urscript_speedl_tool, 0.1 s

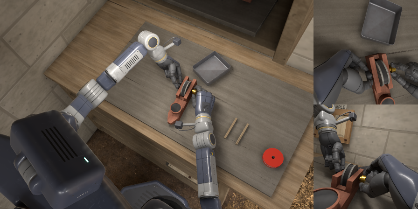R 0 1104 583, -24 62 75, 37 -66 66, 10, tips 15 29 124, 15 64 125, 7 45 63, -10 43 56, -22 42 51. L -67 1106 629, 23 58 -78, -33 -71 -62, 13, tips 15 -26 124, 15 -64 126, 7 -45 63, -10 -43 56, -22 -42 51. Base. Camera 1165, -13 89 43, 99 14 0

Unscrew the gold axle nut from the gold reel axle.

speedl(in_tool([0.008, -0.001, 0.001, -0.09, -0.01, -0.04]), a=5) # right
rq_move(232) # right
set_thumb([-0.001, -0.042, 0.011]) # right
set_index([-0.001, 0.041, 0.011]) # right
set_middle([0.000, 0.000, 0.000]) # right
set_ring([0.000, 0.000, 0.000]) # right
set_little([0.000, 0.000, 0.000]) # right
speedl(in_tool([0.000, 0.000, 0.000, -0.06, 0.02, -0.04]), a=5) # left
rq_move(224) # left
set_thumb([0.000, 0.041, 0.010]) # left
set_index([0.000, -0.041, 0.010]) # left
set_middle([0.000, 0.000, 0.000]) # left
set_ring([0.000, 0.000, 0.000]) # left
set_little([0.000, 0.000, 0.000]) # left
set_base([0.000, 0.000, 0.00])
